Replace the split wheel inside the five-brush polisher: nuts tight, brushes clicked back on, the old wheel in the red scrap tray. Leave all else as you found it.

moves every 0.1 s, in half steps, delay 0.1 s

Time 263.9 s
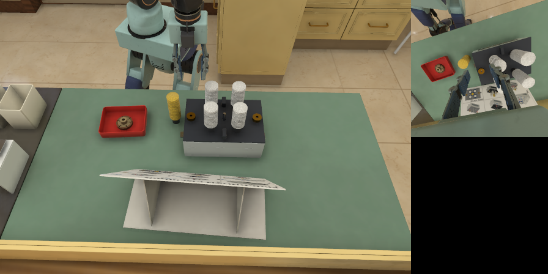C556 R489654407500600500600500497058e431550466

R438562513e480502501
R458568509
R479556502
R493536501
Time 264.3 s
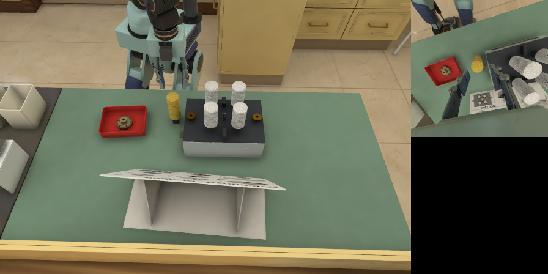C556 R473668410501600500600499497058e426550467

R498518501
R500506500
hold
R500500500
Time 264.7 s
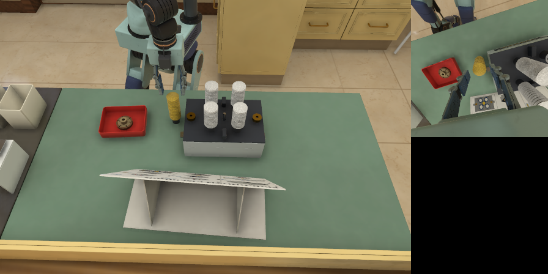C556 R472674410500600500600500497058e426551464

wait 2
R500514500
R499530498
R499540498
R499542498
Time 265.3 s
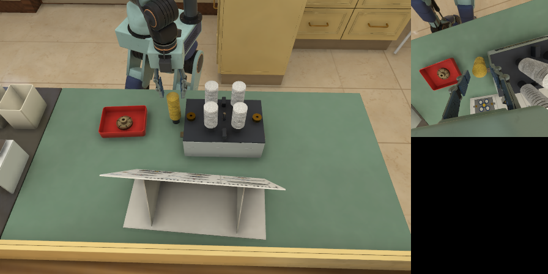C556 R472678410500600500600500497058e425552461

R500538500
R500528500
R499516498
R499510498
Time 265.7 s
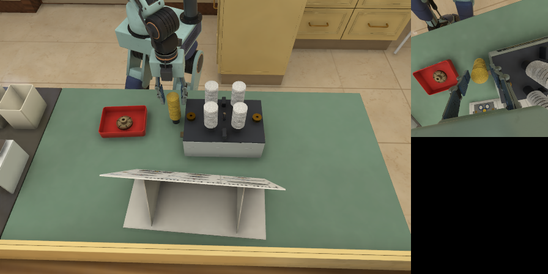C556 R472685410500600500600500497058e425555454

hold
hold
hold
R500500500500500500470
hold
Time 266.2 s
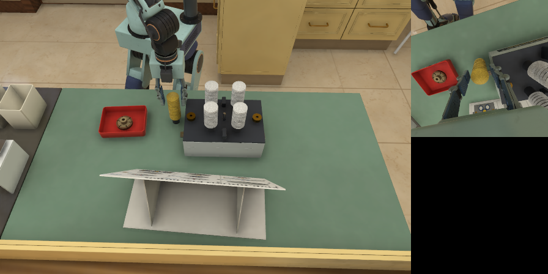C556 R472686410500600500600500497058e425555453

hold
hold
hold
hold
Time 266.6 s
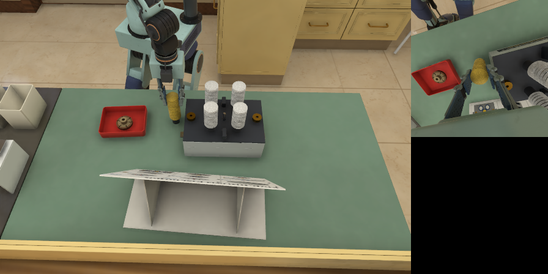C556 R472686410500600500600500497040e425555453

hold
hold
R501478502
R501450502e498484541
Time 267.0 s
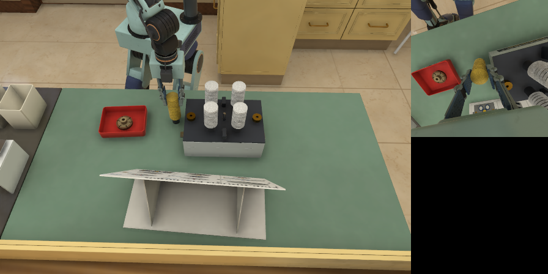C556 R472686410500600500600500497039e425555453

R500420500e503476563
R499400498e512472579
R500394500e519474581
R501398502e501486560
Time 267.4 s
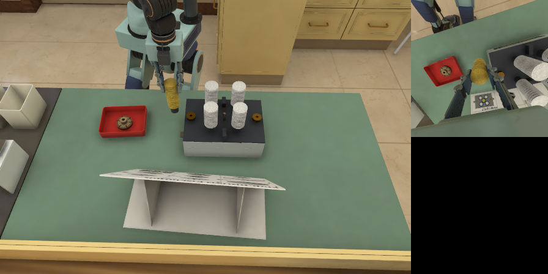C556 R472667410500600499600500497039e426550467

R504396502e466502531
R507392499e456508513
R529402488
R556420479
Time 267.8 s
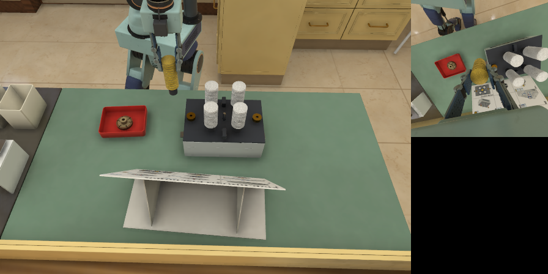C556 R474644409500600499600500497039e422549476

R566444476
R562460477e561494485
R556470476e524504464
R560470472e502514438
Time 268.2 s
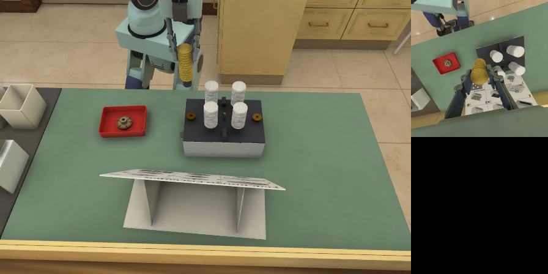C556 R487633405499600500600501497039e434547474

R571466469
R578466468
R588468465
R585488467
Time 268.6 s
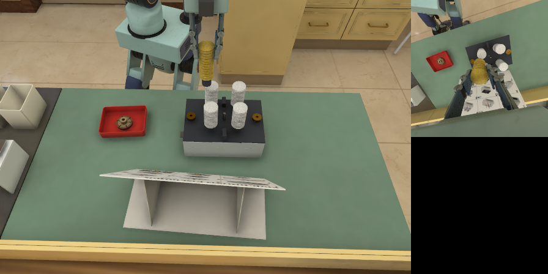C556 R503626398499600500600501497039e436552457

R562540477
R532584489e506522461
R512602495e492518472
R502600499e492514478
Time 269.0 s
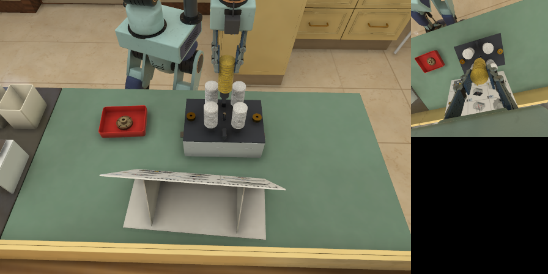C556 R514637393499600500600501497039e442559443

R498576501
R498548501
R498524501
R500510500
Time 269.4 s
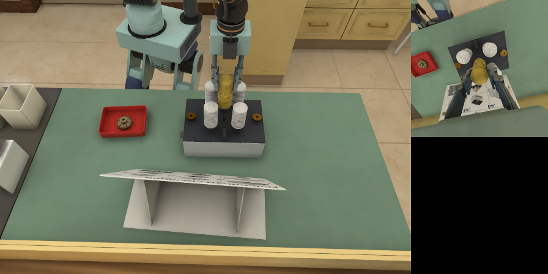C556 R514651393500600500600500497039e441561439

hold
hold
hold
R500508503
R501516502
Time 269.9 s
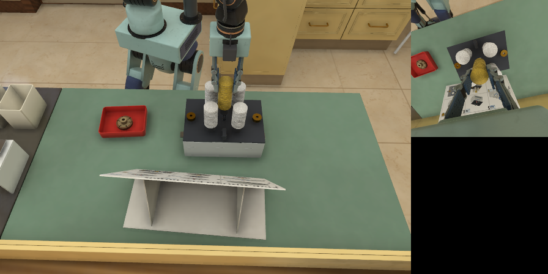C556 R514652393500600500600500497039e441562439

R500518500
R499514498
R500508500
hold
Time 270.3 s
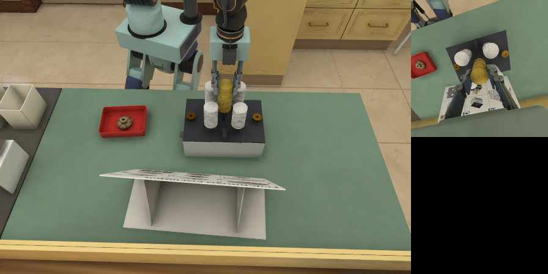C556 R514656393500600500600500497039e442562438

hold
hold
R500510500
R500522500
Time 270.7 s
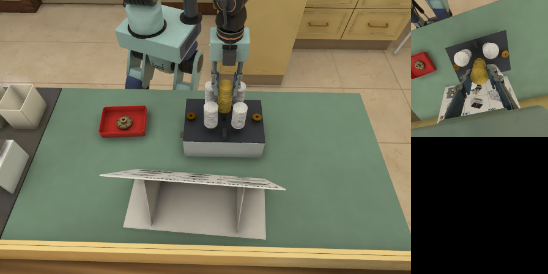C556 R514656393500600500600500497039e442562438

R500528500
R497530500
R497526500
R499528498
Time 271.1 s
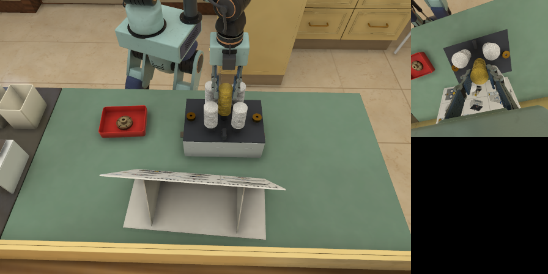C556 R514660394500600499600500497039e442563437

R499522498
R498520501
hold
hold
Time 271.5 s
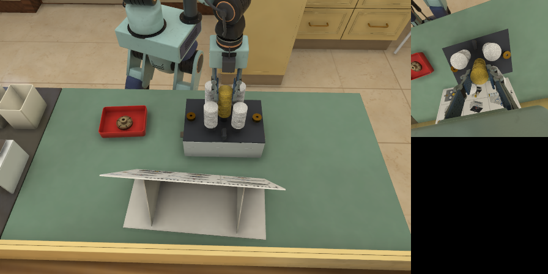C556 R514662394500600499600500497039e442564436

R499520498
hold
R499518498
R497508500e493504495
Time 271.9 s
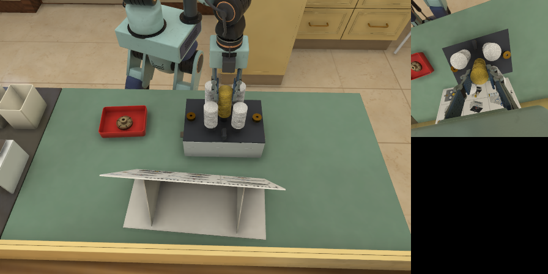C556 R514662393500600500600500497039e442564436

R497496500
R498494501
R500494500
hold
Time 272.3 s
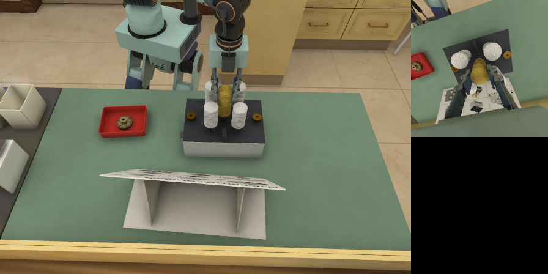C556 R514661394500600500600500497039e441564436

hold
R500500500
hold
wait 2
R498498501500500500518
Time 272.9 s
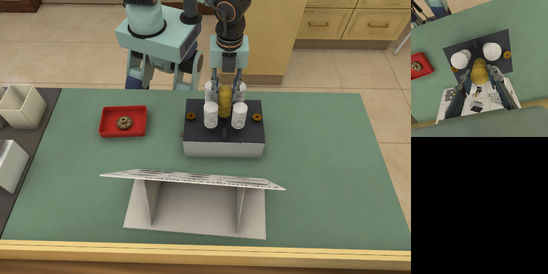C556 R514661393500600500600500497039e442564436

hold
R500500500
hold
hold
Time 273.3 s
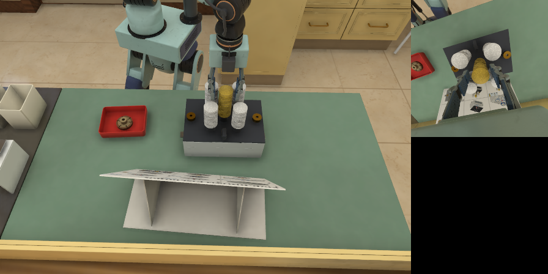C556 R514661394500600500600500497058e442564436

hold
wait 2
R500472500
R500444500500500500540
R501422507500500500540
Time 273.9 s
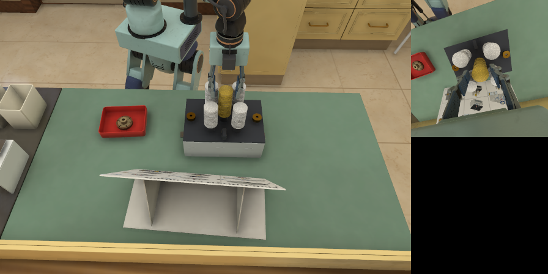C556 R514657393500600500600500497058e442563436

R501416517500500500540
R501424541500500500540e493474545
R502442561500500500540
R502462558501500502540
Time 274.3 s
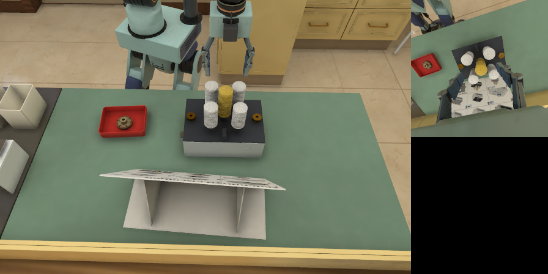C556 R514640400500600499600500497100e441558445

R503478544501500502531
R502490521
hold
hold
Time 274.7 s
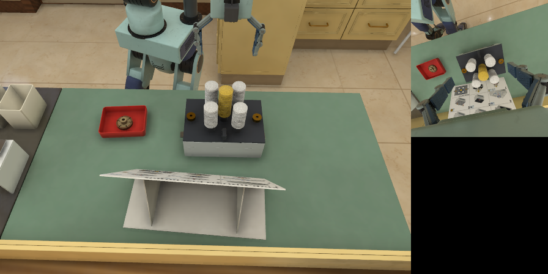C556 R515636407500600499600500497138e441553454

hold
hold
hold
hold
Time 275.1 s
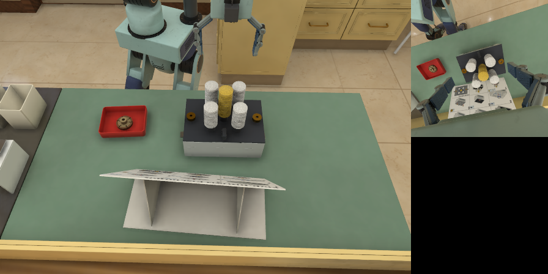C556 R515636407500600500600500497138e441553454

hold
hold
hold
hold
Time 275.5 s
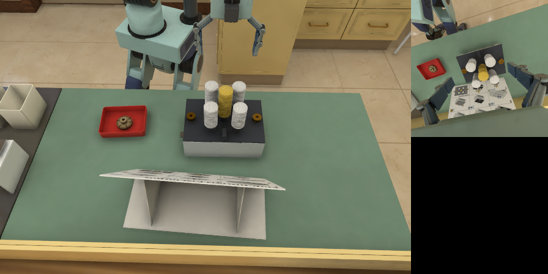C556 R515636407500600500600500497138e441553453

done
